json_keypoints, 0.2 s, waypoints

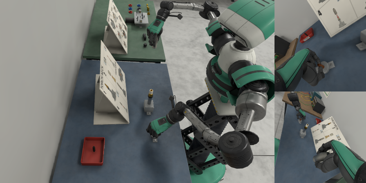R 375 -294 264, 1 1 -100, 58 81 1, 21, tips 15 28 124, 24 64 125, 6 64 125, -10 43 56, -22 42 51. L 380 188 23, 0 -1 -100, -98 -19 0, 0, tips 17 -35 106, 19 -57 108, 7 -44 68, -10 -40 60, -21 -40 55. Base. Camera 570 862 973, -8 -72 -69, -100 3 8
{"right": {"points": [373.6, -295.5, 384.4, 362.8, -311.0, 264.1, 386.6, -277.8, 264.6], "thumb": [15.3, 28.3, 124.2], "index": [24.0, 64.2, 124.6], "middle": [6.3, 63.9, 124.5], "ring": [-9.7, 43.0, 55.7], "little": [-22.1, 42.0, 51.0]}, "left": {"points": [379.0, 189.2, 142.8, 369.6, 186.5, 22.7, 389.4, 190.4, 22.8], "thumb": [17.3, -35.0, 105.9], "index": [18.5, -56.5, 107.8], "middle": [6.6, -43.9, 67.7], "ring": [-9.9, -40.4, 60.5], "little": [-20.7, -40.0, 54.6]}, "base": [0.0, 0.0, 0.000]}

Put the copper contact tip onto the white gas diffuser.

{"right": {"points": [373.4, -295.5, 384.8, 367.0, -304.9, 264.6, 382.0, -283.9, 265.0], "thumb": [17.3, 46.1, 119.2], "index": [22.1, 53.8, 121.1], "middle": [6.2, 57.6, 121.9], "ring": [-9.8, 42.4, 55.9], "little": [-21.6, 41.6, 51.0]}, "left": {"points": [379.1, 189.2, 148.4, 369.9, 186.2, 28.4, 389.4, 190.7, 28.5], "thumb": [18.8, -45.0, 100.5], "index": [20.6, -46.0, 101.5], "middle": [6.6, -43.9, 65.2], "ring": [-9.9, -40.9, 57.7], "little": [-20.8, -39.7, 52.8]}, "base": [-0.1, 0.0, 0.000]}
